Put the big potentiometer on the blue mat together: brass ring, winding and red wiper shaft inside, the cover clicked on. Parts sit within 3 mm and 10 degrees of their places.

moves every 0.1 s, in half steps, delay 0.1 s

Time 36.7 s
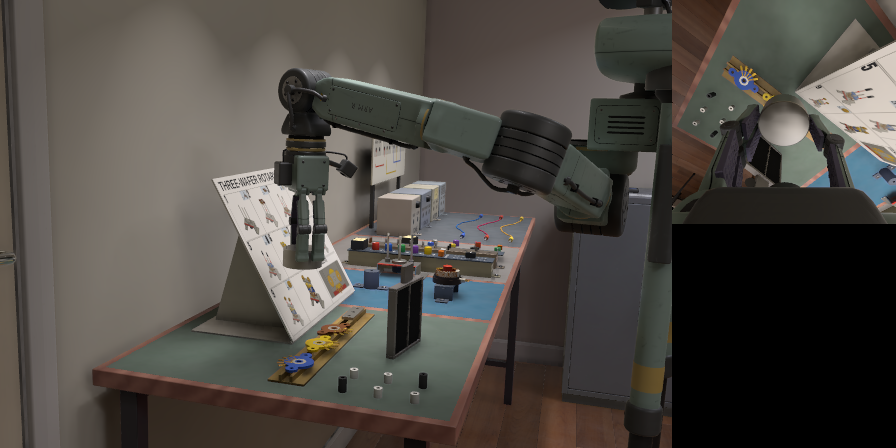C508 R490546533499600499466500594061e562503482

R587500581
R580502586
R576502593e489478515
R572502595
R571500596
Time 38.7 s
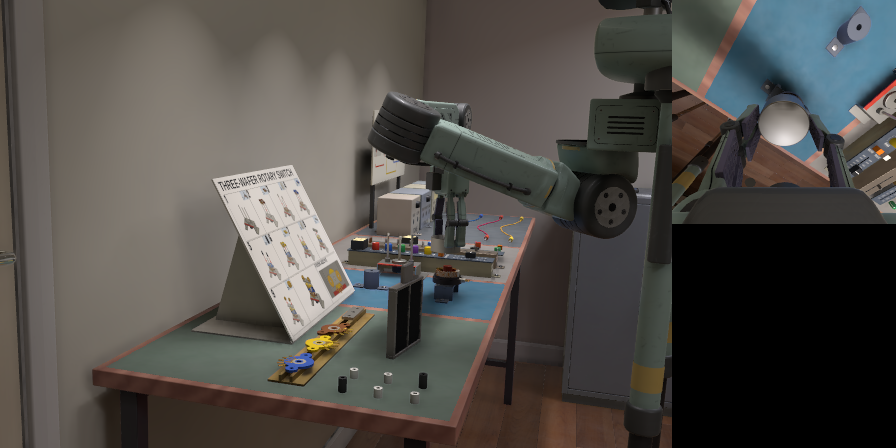C508 R560558623500600499466501594061e526498540

R502526504
hold
R500502500
hold
hold
R498510499
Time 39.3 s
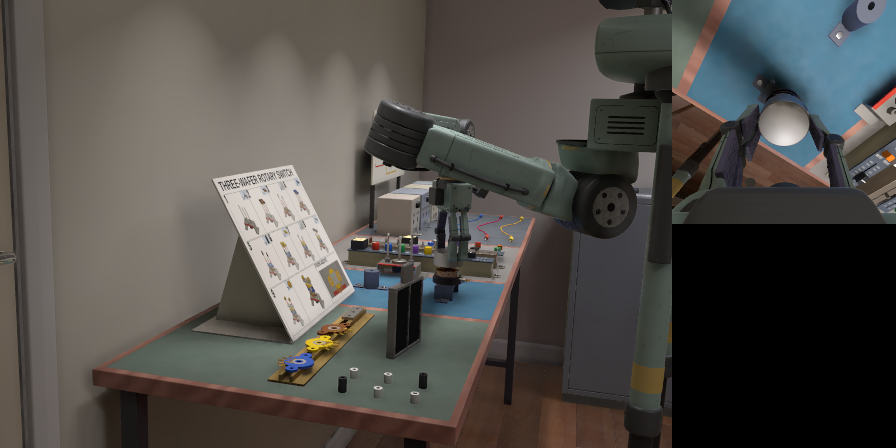C508 R562564625500600500466500594061e525500543

R498520499
R498526499
R498526499
R500522500
R500516500
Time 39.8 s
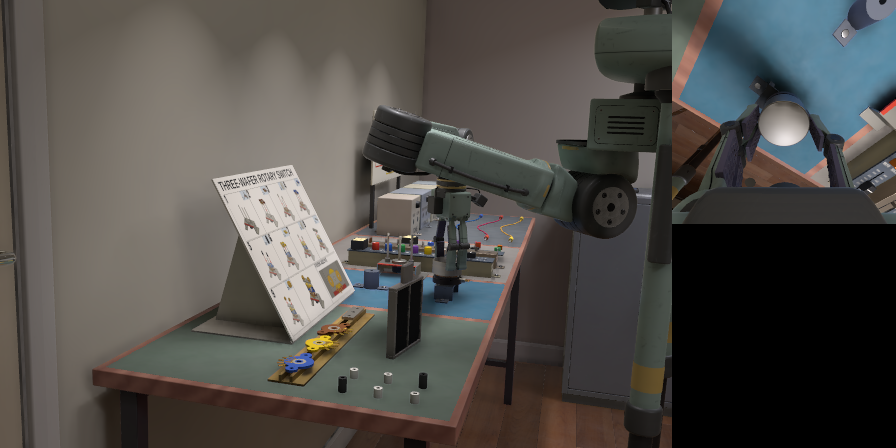C508 R561569625500600500466500594061e525502543

R500510500
hold
hold
hold
R506504502
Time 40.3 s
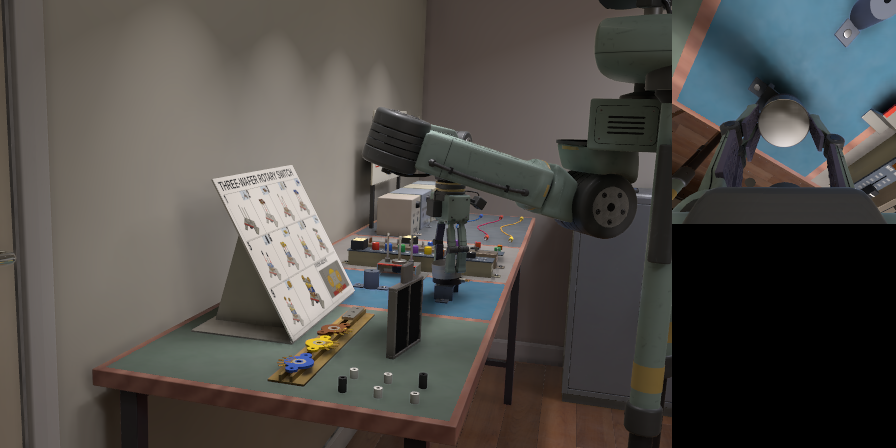C508 R561570625500600499466501594061e524503543

R508504503
hold
hold
R502502501
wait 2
R502510501
R502518501
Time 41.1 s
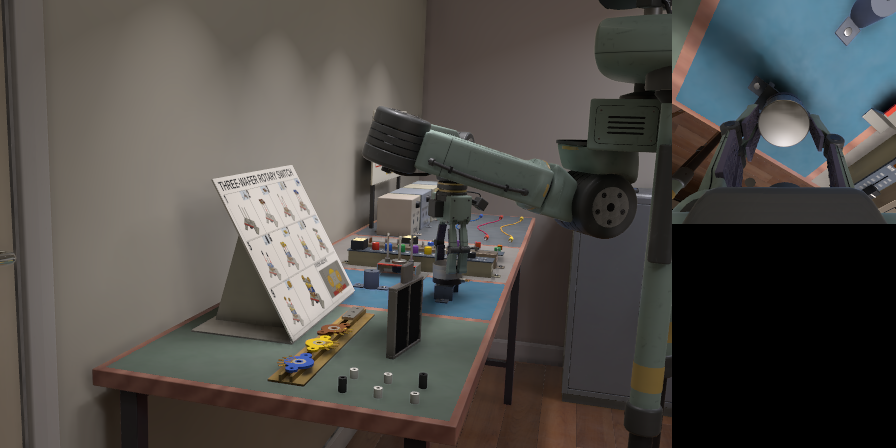C508 R562571625499600499466500594061e524503544

R500522500
R500528500
R500524500
hold
hold
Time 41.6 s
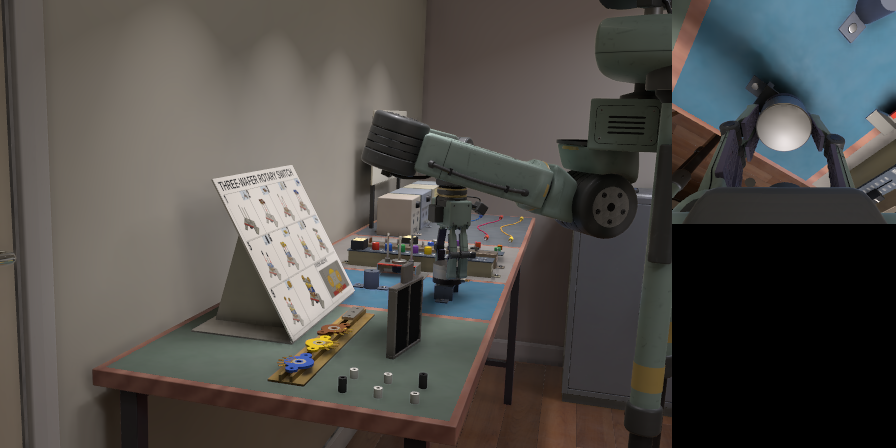C508 R562573625500600500466500594062e524504544

R500508500
R500506500
R500502500
R500498500
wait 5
R500496500
R500494500
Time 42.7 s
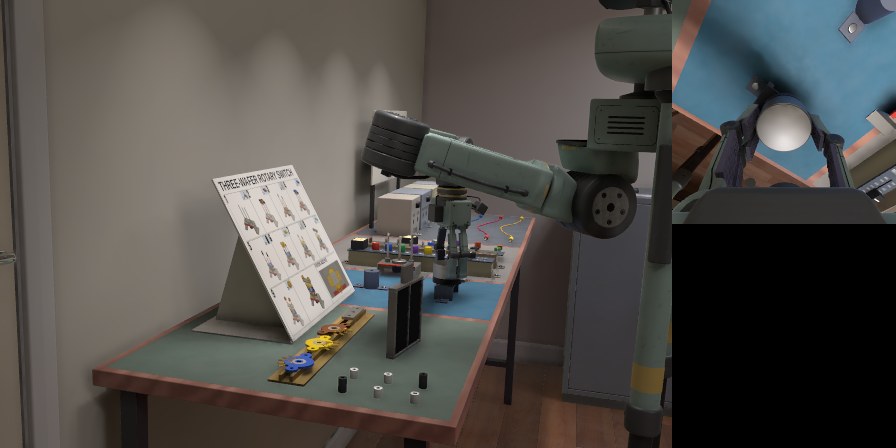C508 R562573625500600500466500594061e524504544

R500494500
R500498500
R500502500
R500506500
R500506500
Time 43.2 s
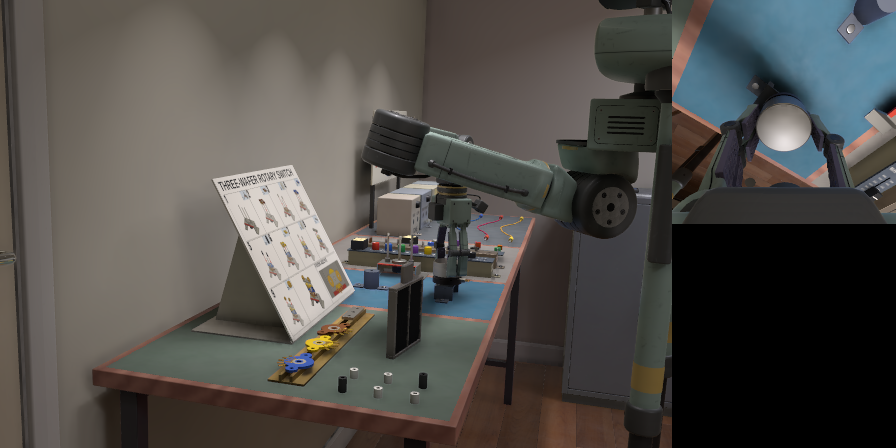C508 R562572625500600500466500594061e524504544

R500506500
hold
hold
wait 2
R500502500500500500510
R500502500500500500508
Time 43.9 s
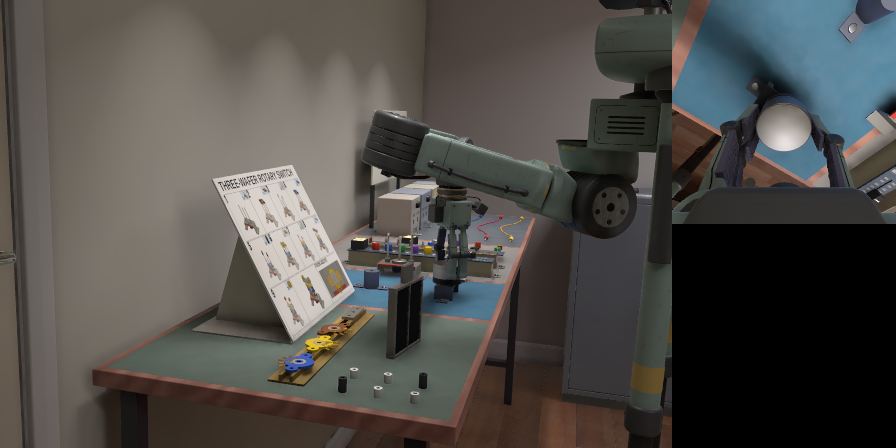C508 R562573625500600500466500594061e524504544

hold
hold
R500498500
R500492500
R500486500
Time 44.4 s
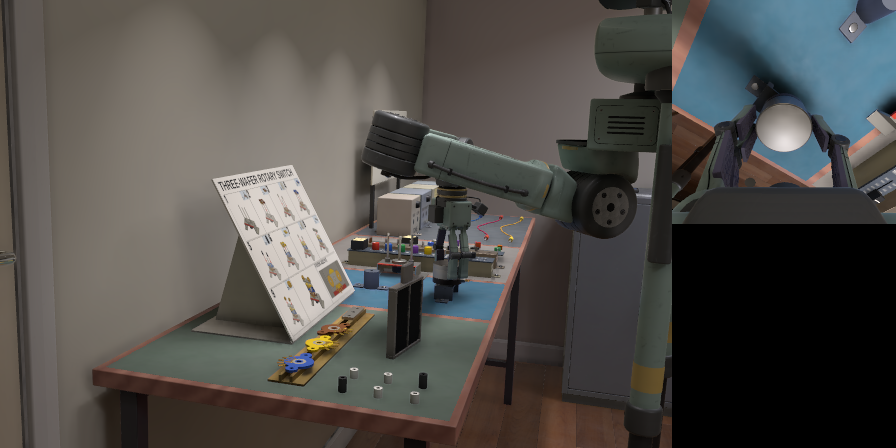C508 R562573625500600500466500594069e524504544

R498474499
R498466499
R498468499
R500478500
hold
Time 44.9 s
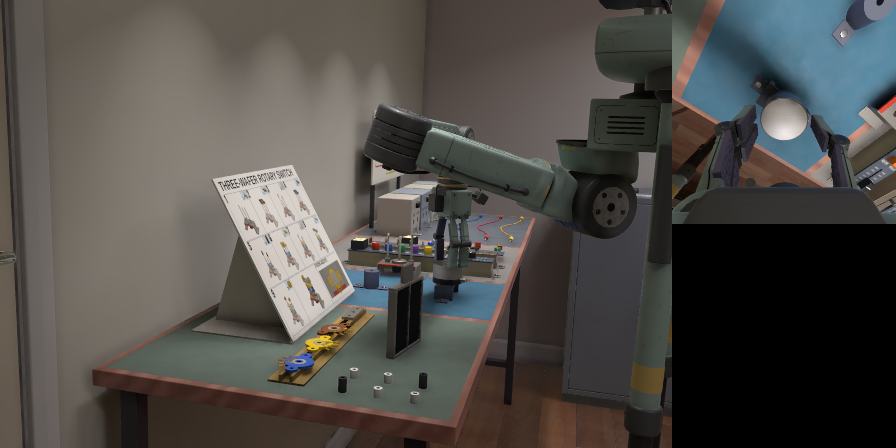C508 R562567625500600500466500594069e525501543

hold
hold
R500500500500500500460
R500500500500500500460
R500500500500500500460
R500500500500500500460
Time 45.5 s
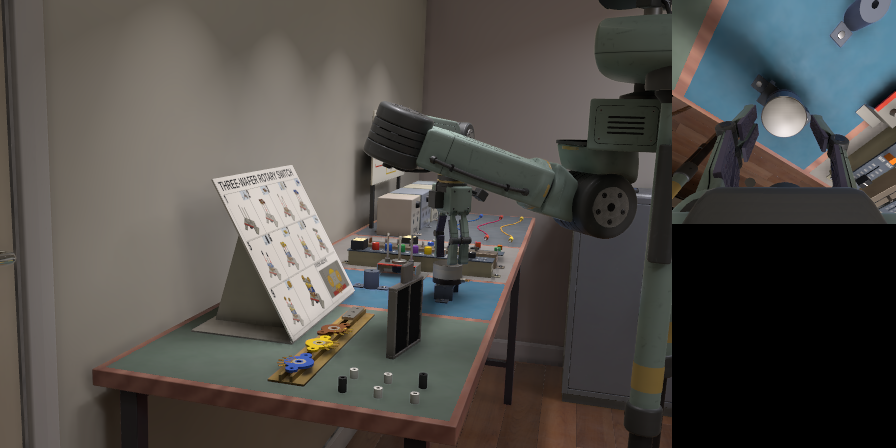C508 R562566625500600500466500594065e525501543

R500500500500500500460
R500500500500500500460
R500500500500500500460
hold
hold
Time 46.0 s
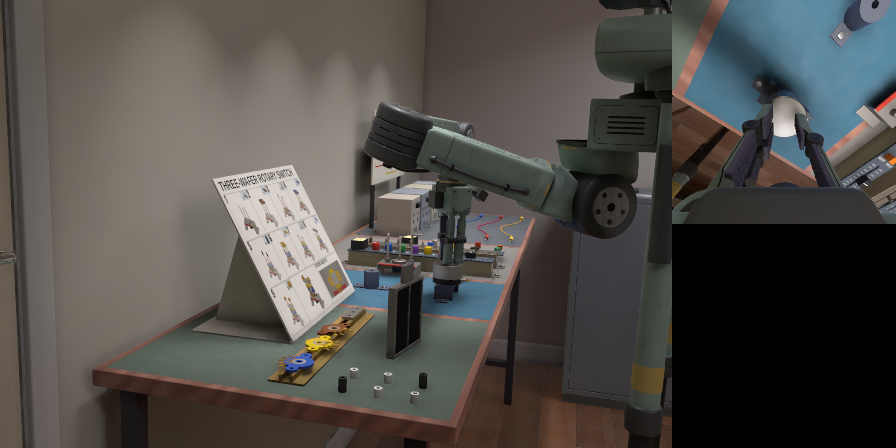C508 R562566625500600500466500594023e525501543

hold
hold
hold
R500502500
R500506500
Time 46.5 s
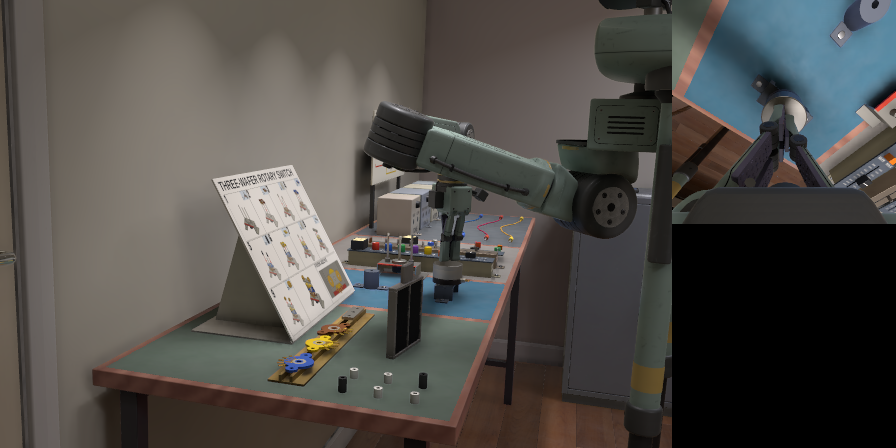C508 R562566625500600500466500594000e525501543

R500508500
R500508500
R500510500
R500516500
R500522500
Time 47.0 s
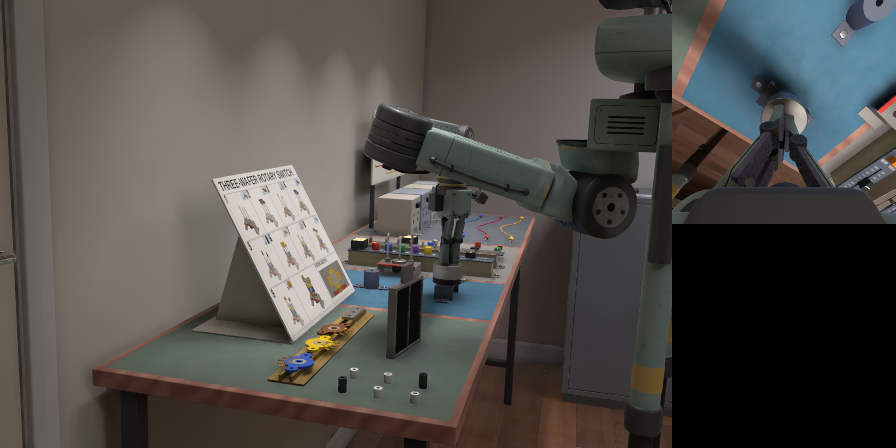C508 R562567625500600500466500594000e525502543

R499530502
R500534500
hold
hold
R499532502
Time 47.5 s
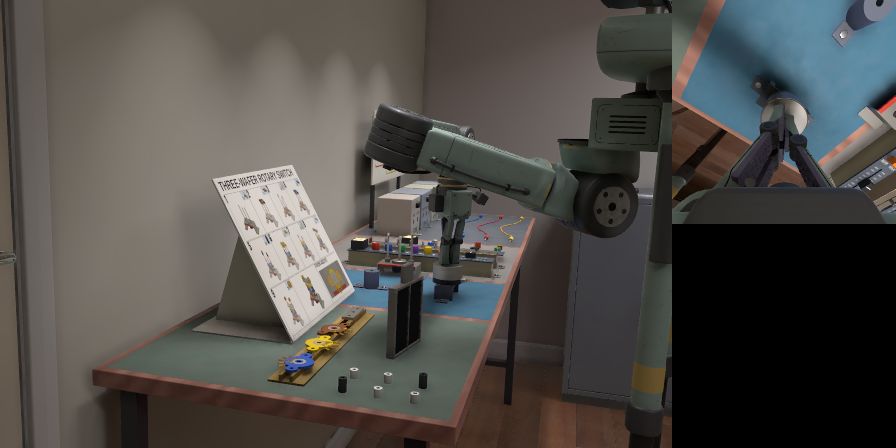C508 R562568625499600500466499594000e525502543

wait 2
R499522502
R499512502
R499500502
R499492502500500500540
R500490500500500500540
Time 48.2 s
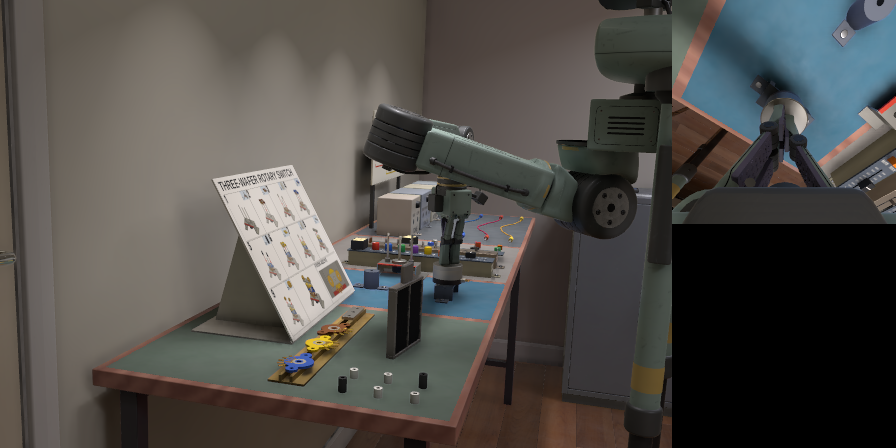C508 R562567625500600500466500594000e525502543

R500494500500500500540
R500498500500500500540
R500500500500500500540
R500500500500500500540
R500500500500500500540
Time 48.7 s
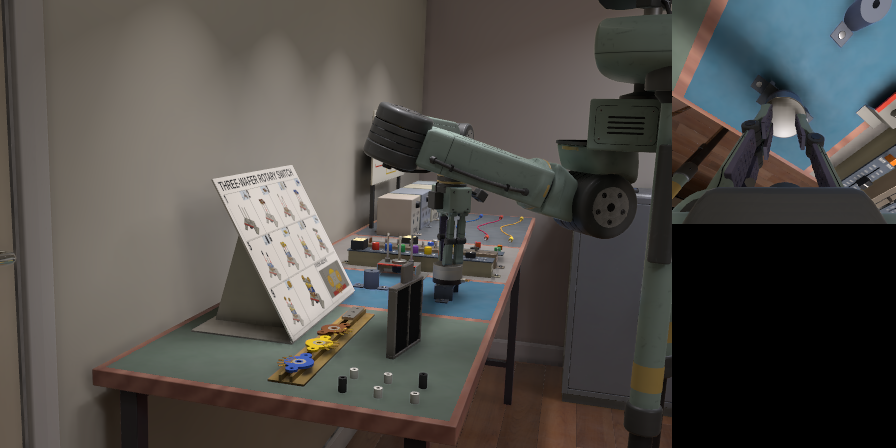C508 R562566625500600500466500594033e525501543

R500500500500500500533
hold
hold
hold
hold
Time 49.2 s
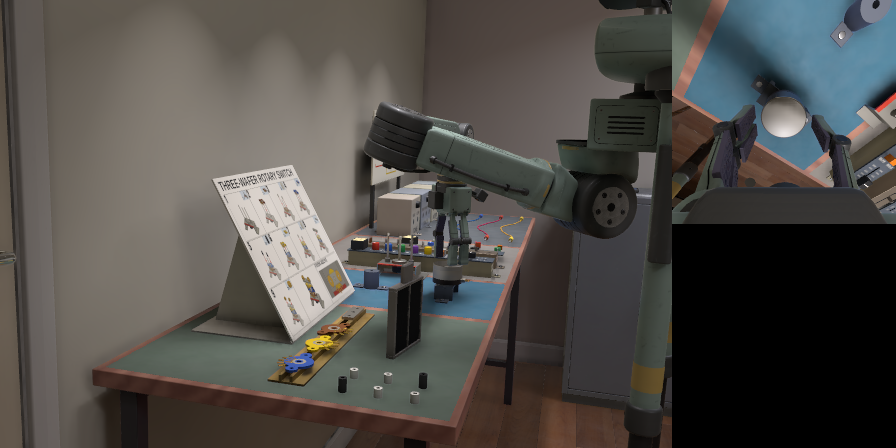C508 R562566625500600500466500594071e525501543

R500502500
R500508500
R500514500
R500516500
R500514500
R500510500
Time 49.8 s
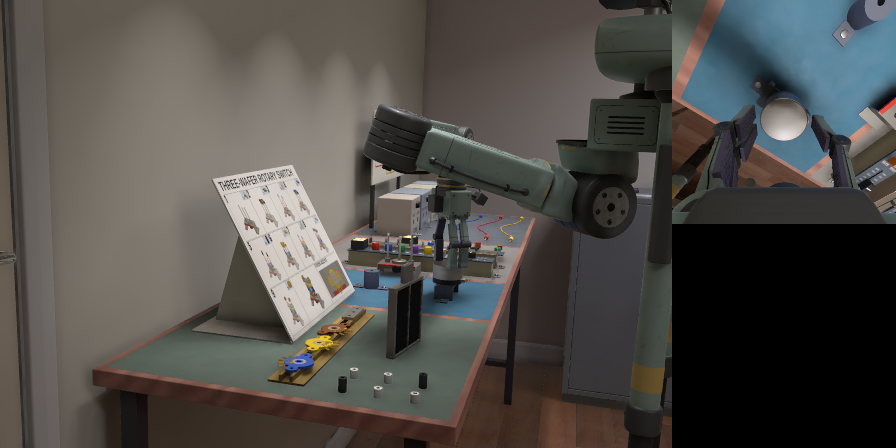C508 R562568625500600500466500594071e525502543

hold
hold
R500498500500500500481
hold
R500500500
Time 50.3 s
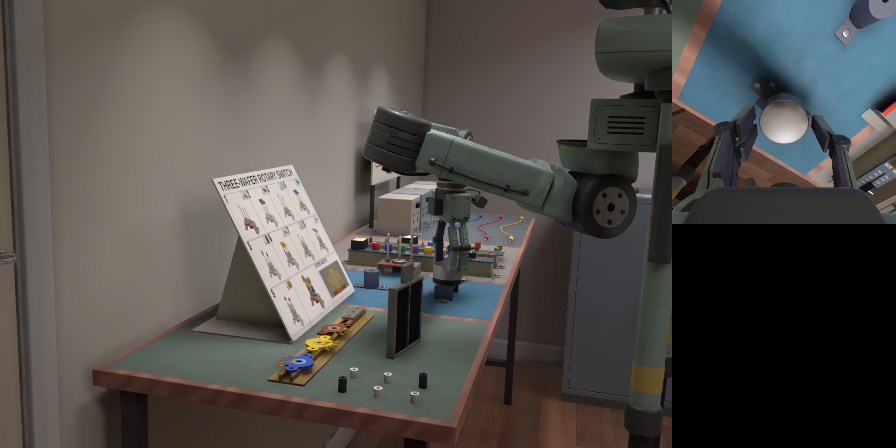C508 R562569625500600500466500594069e524502543

hold
hold
hold
hold
hold
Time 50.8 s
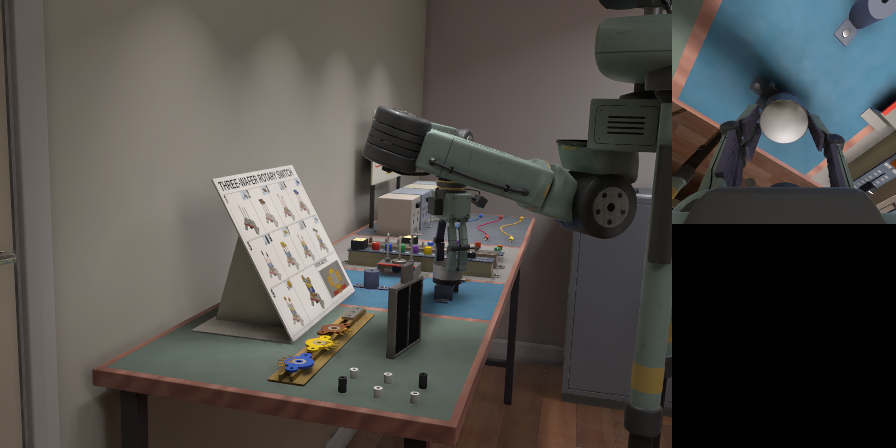C508 R562569625500600500466500594061e525502543

hold
hold
R500500500
R500498500
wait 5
R500500500
R500502500500500500510
R500502500500500500509
hold
